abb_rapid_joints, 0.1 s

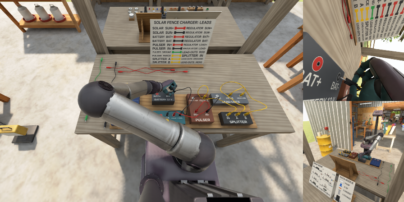R joints -70 64 -48 113 -30 36 68, 435 3 950, -27 -74 -61, 93 -36 2, 0, tips 18 36 106, 19 57 108, 7 45 62, -10 43 56, -22 41 51. Torso joints 775. Base. Head 0 62. Camera 6 156 1642, 47 0 -88, 0 -100 0
MoveAbsJ [-69.8,64.3,-47.5,113.1,-29.9,35.8,67.9], vmax, fine, tool0;
g_MoveTo 0.0;
Set_thumb [17.8,36.1,105.6];
Set_index [18.8,57.1,107.9];
Set_middle [6.7,44.9,62.3];
Set_ring [-9.9,42.9,55.9];
Set_little [-21.7,41.4,51.0];
Set_torso [775.4];
Set_base [0.0,0.0,0.0];
Set_head [0.0,61.9];

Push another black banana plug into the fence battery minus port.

MoveAbsJ [-69.9,64.9,-47.5,113.1,-29.7,35.2,68.6], vmax, fine, tool0;
Set_thumb [20.7,57.2,92.4];
Set_index [23.7,34.2,88.9];
Set_middle [6.7,45.0,62.2];
Set_ring [-10.0,43.2,55.7];
Set_little [-21.0,40.6,51.7];
Set_base [0.0,0.2,0.0];
